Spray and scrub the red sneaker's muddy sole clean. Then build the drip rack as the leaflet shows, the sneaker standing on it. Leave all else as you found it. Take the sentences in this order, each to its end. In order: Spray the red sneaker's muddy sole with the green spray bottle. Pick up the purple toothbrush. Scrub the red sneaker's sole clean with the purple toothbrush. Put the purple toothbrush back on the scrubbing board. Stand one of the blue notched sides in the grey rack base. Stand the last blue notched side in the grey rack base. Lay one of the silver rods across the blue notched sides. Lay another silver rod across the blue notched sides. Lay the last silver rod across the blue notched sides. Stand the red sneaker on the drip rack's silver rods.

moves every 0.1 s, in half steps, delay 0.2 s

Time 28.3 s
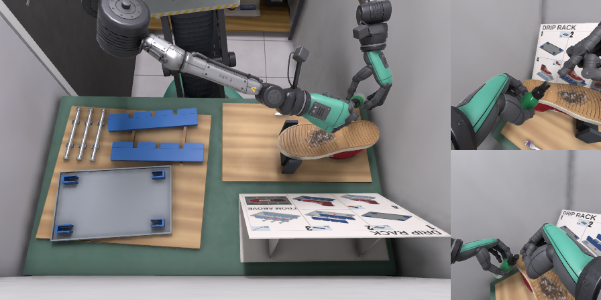C570 R577668341570558541566469431000t521544581i518547624m506544574r490540566l477538560e450624358 L591685354469587461429506570028t515477624i520434626m503433626r488435621l472438609e583662474

R491482495497496495500e485506494 L472502503496506507500
R483470493496492491500e477502492 L451504505494510513500
R478456490495490486500e474498491 L431504508491514518500
R471444486494488484500e466498489 L411508509489520524500
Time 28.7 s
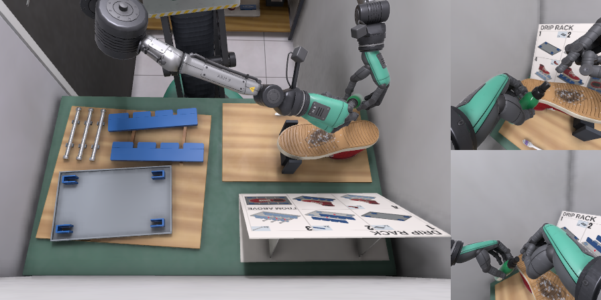C570 R576666340571557542566467433000t521544581i518548625m506544574r490540566l477538560e447625357 L587686355465585460431505572028t515477624i520434626m503433626r488435621l472438609e581663476

R467438485495484482500e470496490 L398510510488522530500
R467436483495484482500 L392510510487522532500
R466438480495484480500 L392510510485524531500
R462454479499488481500 L393514506486524529500
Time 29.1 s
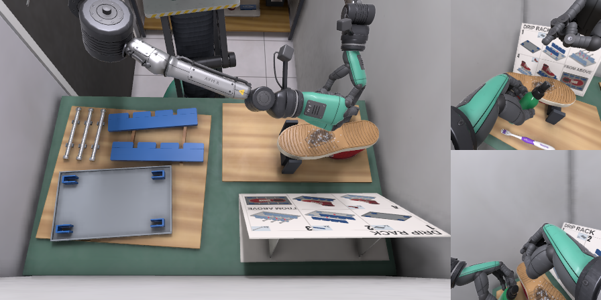C570 R570654337573550547568456441000t521544581i518548625m506544574r490540566l477538560e441623355 L568687357445574460441499581028t515477624i520434626m503433626r488435621l472438609e576666480

R457470474502494484500 L392518500486524529500
R452496464510500486500 L392522492486524527500t500466487i501521492r500504499e493518486
R448522457518506488500 L395528484484524527500
R443544451525512492500 L396532478484524527500
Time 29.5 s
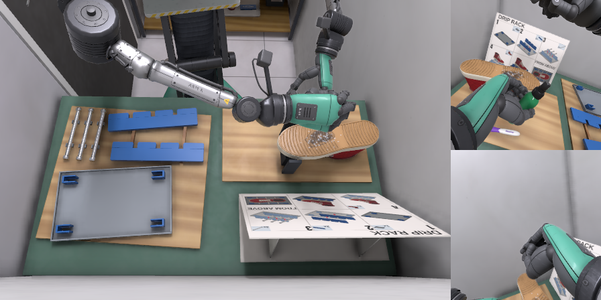C570 R562645333575541551566448445000t521544581i518548625m506544574r490540566l477538560e434625353 L544690358425556465456497590028t515477624i520434626m503433626r488435621l472438609e572669480

R441552451526516495500 L399534475484524527500
R446552456524516494500 L407538477485520523500t502465487i498519493
R454546463520512495500 L420542480487518519500
R468532475516508496500 L443548489490514514500
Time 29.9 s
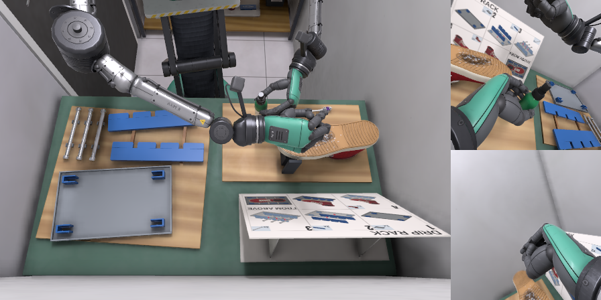C570 R549655321583527549556456430000t521544581i518548625m506544574r490540566l477538560e425635354 L521697353410535475473501596028t514477624i522435625m503434625r487434622l472438609e567678472

R479518484509506498500 L465550492494508509500
R491508494 L484544498
R499502498502500501500 L494534498
L499524502
